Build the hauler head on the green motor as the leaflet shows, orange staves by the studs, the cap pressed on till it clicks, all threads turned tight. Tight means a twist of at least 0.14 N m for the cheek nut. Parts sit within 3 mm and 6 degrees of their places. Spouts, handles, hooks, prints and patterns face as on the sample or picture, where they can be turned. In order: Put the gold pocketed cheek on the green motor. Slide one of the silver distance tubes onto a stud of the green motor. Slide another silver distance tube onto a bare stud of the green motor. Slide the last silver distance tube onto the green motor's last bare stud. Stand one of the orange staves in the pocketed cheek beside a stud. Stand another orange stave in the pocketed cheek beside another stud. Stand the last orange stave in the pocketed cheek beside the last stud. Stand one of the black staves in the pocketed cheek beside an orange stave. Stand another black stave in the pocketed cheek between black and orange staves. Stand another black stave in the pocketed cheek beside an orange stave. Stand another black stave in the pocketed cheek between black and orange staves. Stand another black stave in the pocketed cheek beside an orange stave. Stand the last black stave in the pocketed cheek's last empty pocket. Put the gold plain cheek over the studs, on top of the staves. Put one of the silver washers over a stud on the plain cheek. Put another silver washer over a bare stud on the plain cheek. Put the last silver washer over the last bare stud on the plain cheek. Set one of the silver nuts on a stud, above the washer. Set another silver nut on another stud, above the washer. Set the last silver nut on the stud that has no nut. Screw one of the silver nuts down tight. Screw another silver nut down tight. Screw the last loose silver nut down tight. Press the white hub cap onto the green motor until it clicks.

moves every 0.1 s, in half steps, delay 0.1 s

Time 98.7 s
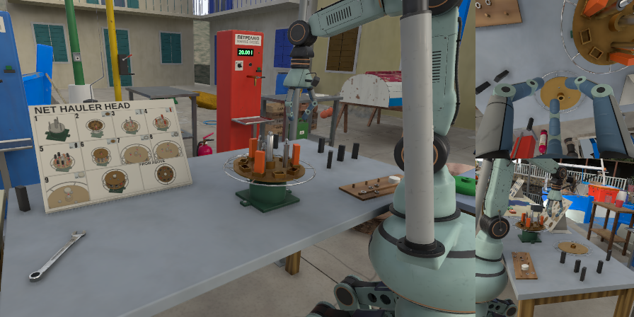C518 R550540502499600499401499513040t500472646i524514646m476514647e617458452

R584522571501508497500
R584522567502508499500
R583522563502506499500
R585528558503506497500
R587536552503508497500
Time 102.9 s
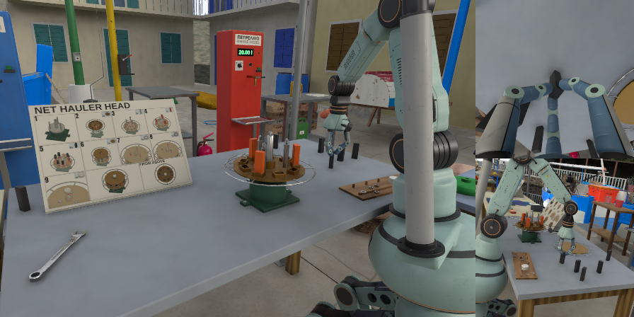C518 R593579533500600500405500532017t500488643i518506645m483506646e607462468

hold
R500486500
R499470498500496500500
R495456493500488500500
R486446487500480500500
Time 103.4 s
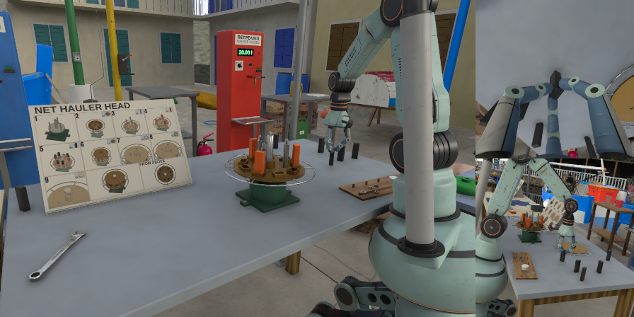C518 R593575533500600500405500530017t500488643i518506645m483505646e608461466

R467438468498474501500
R448436448498468501500
R433444439498464501500
R428458437498462501500
R427466440499464503500
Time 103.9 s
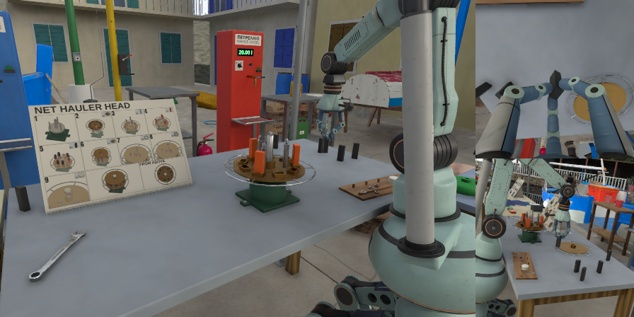C518 R580559521500600500400500501017t500488643i518506645m483505646e612458452

R432472442499468503500
R433472433498468501500
R432470427498466501500
R434468419497464503500m513498495
R434468415497464503500
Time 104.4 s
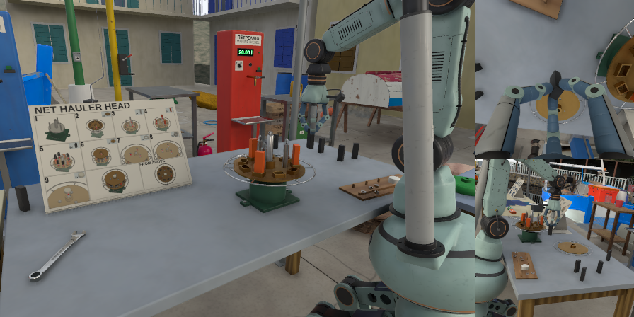C518 R562550502500600500405500469017t500488643i518506645m483505646e620458447

R431468418499464503500
R428468422498462501500
R433478428496466502500
R438490435496470502500
R456506453496478502500
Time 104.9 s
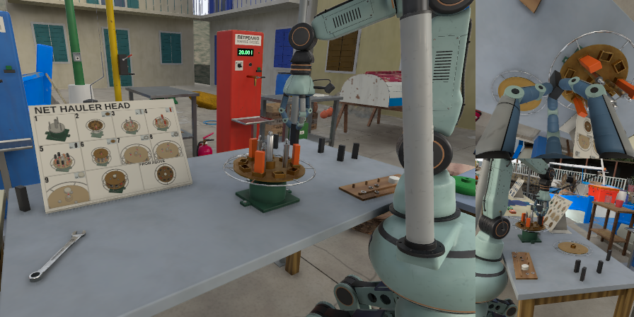C518 R544543481499600499420499440017t500488643i518506645m483505646e623458452

R474516474499486503500i487498495
R485522485499490503500
R492522490498490501500
R496520495498492501500
R497516499
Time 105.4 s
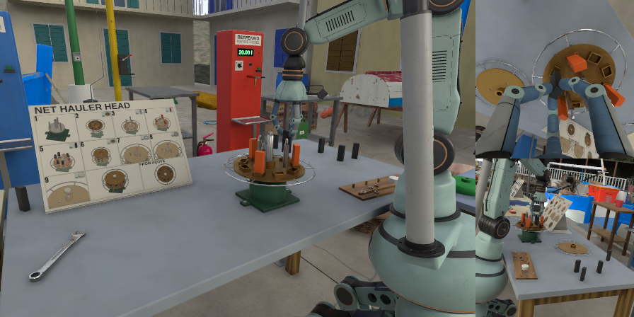C518 R538547474499600498429497430017t500488643i518506645m483505646e619458455

R500510500500498500500
hold
hold
R500500500
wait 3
R500502500
R500504500
R500506500
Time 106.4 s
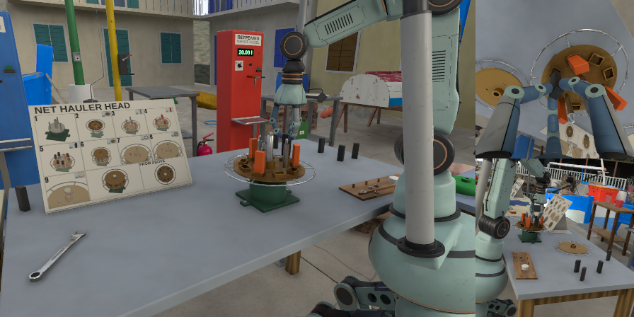C518 R538549474499600498430497429017t500488643i518506645m483505646e618458455

R502506499501500502500
R502506499
R500508500
R500510500
R500510500
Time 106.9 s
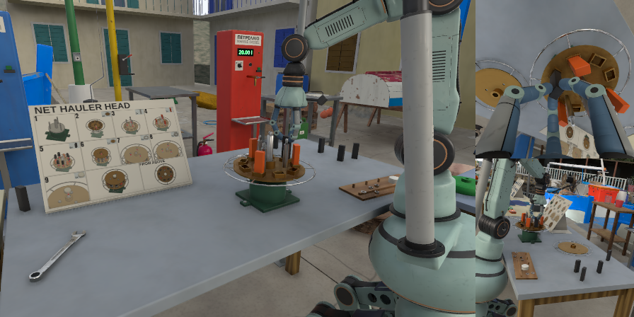C518 R539551474498600498430497429017t500488643i518506645m483505646e618458455

R500510500
R500510500
R500508500i493499498m506499498
Rt500501500i499500500m501500500
Rt500498500i502501500m498501500
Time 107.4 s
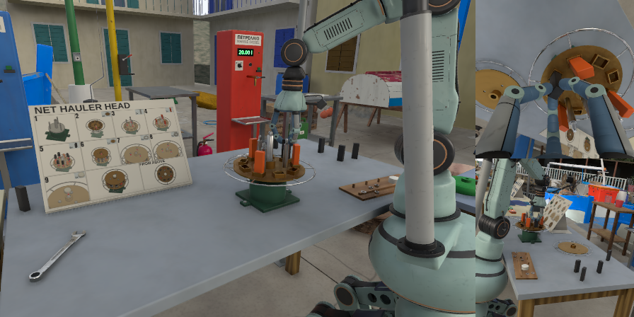C518 R538554474498600498430497429017t500488643i518506646m483505646e617458455

Rt500496500i503502500m497502500
hold
hold
Rt500496502i500502500m499502500
Rt500495502i499502500m500503500
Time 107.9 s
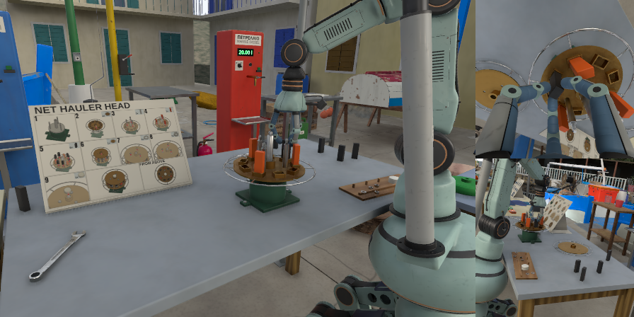C518 R538554474498600498430497429025t500484643i521508646m479507646e617458455

Rt500494502i500503500m500504500
Rt500496502
Rt500497501
Ri500501501m500501501
hold
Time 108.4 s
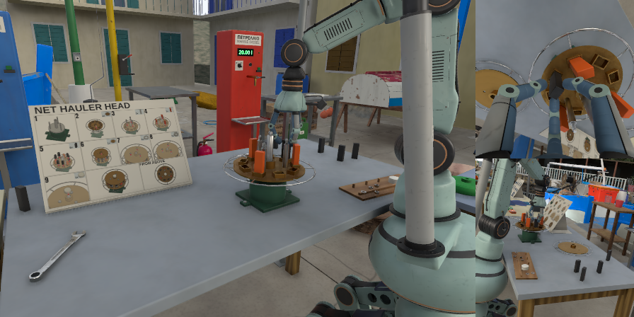C518 R538554474498600498430497429031t500477646i521511646m479511646e617458455

hold
hold
R500486500
R500474500t500496501i503502500m496502500
R500472500
R501476502
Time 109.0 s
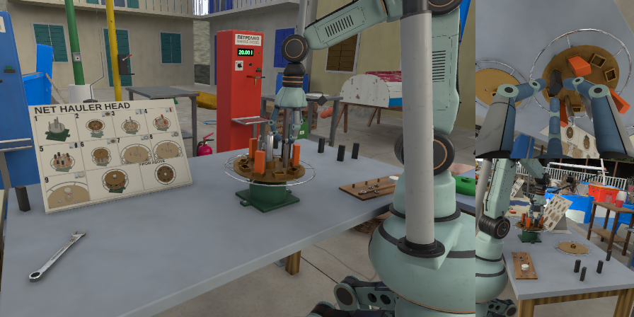C518 R539550474498600498430497429035t500475647i522513647m478513647e618458455

R505480507t500498500
R512486512
R528492531502498499500
R546496552
R559504568500498500500
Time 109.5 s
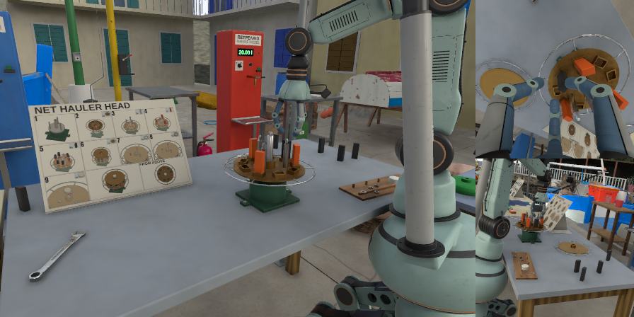C518 R543546480498600499430497428040t500472647i524514647m475514647e621458453

R565514577t500502500i499499500m502499500
R566518581502498499500t500505499i494497498m506497498
R565520583t500504500i497498500m504498500
R564520586501498497500t500504499i495497498m505497498
R563520584t500499500i501500500m499500500
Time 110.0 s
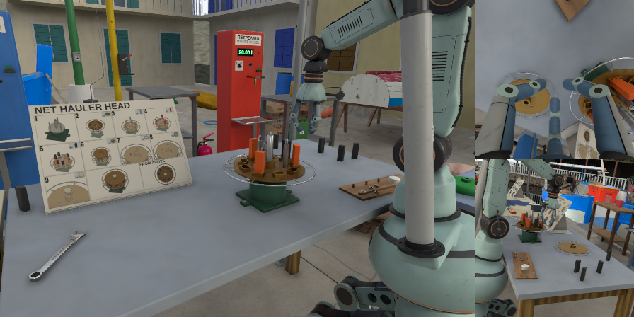C518 R561550501498600498432497427032t500476646i520512646m479512646e621458447

R563518578504498498500t500500501i501500500m499500500
R561516568504498498500t500495500i505503501m495503501
R567518567
R576520572501498497500t500497500
R577520576501496497500
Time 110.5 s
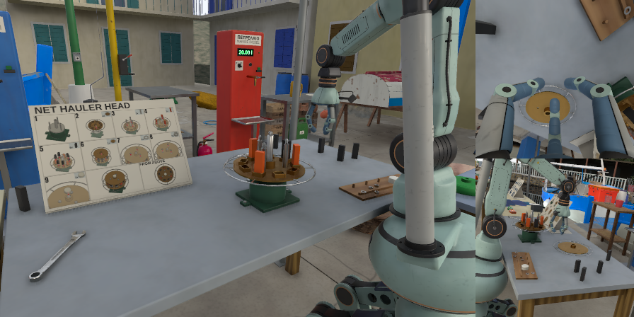C518 R578555522498600499433498426038t500472646i523513646m477513646e614458450

R572520578
R570522579
R571522581504498498500
R572522583
R570524579501498497500
